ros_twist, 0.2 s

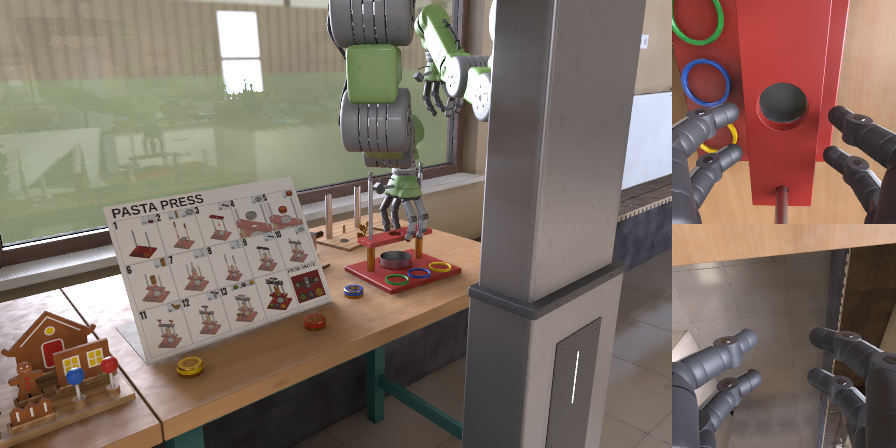R 533 -512 378, -2 -27 -96, 100 -8 0, 39, tips 18 -28 147, 18 27 147, -18 27 146, -18 -27 146. L 393 -194 100, -1 1 -100, 99 -11 -1, 68, tips 18 41 146, 18 -42 147, -18 -42 146, -18 41 146. Base. Camera -521 757 509, 75 -60 -28, -63 -78 -2

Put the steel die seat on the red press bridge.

right_twist: {linear: {x: 0.000, y: 0.000, z: 0.000}, angular: {x: 0.00, y: 0.00, z: 0.00}}
right_gripper: {position: 0.039}
right_thumb: {thumb_x: 0.000, thumb_y: 0.000, thumb_z: 0.000}
right_index: {index_x: 0.000, index_y: 0.000, index_z: 0.000}
right_middle: {middle_x: 0.000, middle_y: 0.000, middle_z: 0.000}
right_ring: {ring_x: 0.000, ring_y: 0.000, ring_z: 0.000}
left_twist: {linear: {x: 0.002, y: 0.002, z: 0.028}, angular: {x: 0.00, y: 0.00, z: 0.00}}
left_gripper: {position: 0.068}
left_thumb: {thumb_x: 0.000, thumb_y: 0.000, thumb_z: 0.000}
left_index: {index_x: 0.000, index_y: 0.000, index_z: 0.000}
left_middle: {middle_x: 0.000, middle_y: 0.007, middle_z: 0.006}
left_ring: {ring_x: 0.000, ring_y: -0.003, ring_z: 0.006}
cmd_vel: {linear: {x: 0.000, y: 0.000}, angular: {z: 0.00}}
